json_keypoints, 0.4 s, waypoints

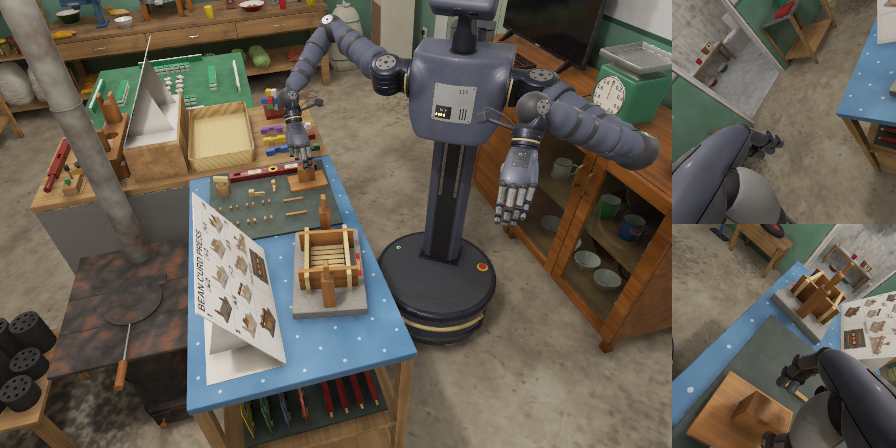R 231 -474 108, 1 1 -100, 79 61 2, 50, tips 15 15 125, 24 79 125, 6 79 126, -10 40 66, -22 39 60. L 520 200 297, 0 0 -100, -100 0 0, 96, tips 15 12 123, 21 -106 124, 4 -106 125, -13 -107 122, -28 -104 102. Base. Camera 1402 176 957, -68 -32 -65, -38 92 -5
{"right": {"points": [229.8, -474.9, 227.7, 203.5, -494.8, 107.2, 258.9, -452.5, 108.3], "thumb": [14.7, 14.5, 124.8], "index": [23.8, 79.0, 125.3], "middle": [6.4, 79.5, 125.6], "ring": [-9.9, 40.3, 65.7], "little": [-21.6, 38.7, 60.0]}, "left": {"points": [520.3, 199.6, 417.0, 462.0, 199.5, 297.1, 578.0, 200.0, 296.9], "thumb": [15.1, 12.0, 123.1], "index": [21.1, -105.7, 124.2], "middle": [4.0, -106.2, 125.3], "ring": [-12.5, -106.9, 121.6], "little": [-28.1, -104.4, 102.2]}, "base": [0.0, 0.0, 0.000]}

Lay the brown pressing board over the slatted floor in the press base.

{"right": {"points": [231.7, -474.5, 207.7, 210.7, -489.8, 87.3, 255.5, -455.9, 88.2], "thumb": [14.8, 22.4, 124.8], "index": [23.8, 72.2, 125.3], "middle": [6.4, 71.3, 125.6], "ring": [-10.0, 40.4, 64.9], "little": [-21.1, 39.2, 59.6]}, "left": {"points": [519.8, 200.4, 416.2, 461.5, 200.2, 296.3, 577.5, 200.7, 296.1]}}
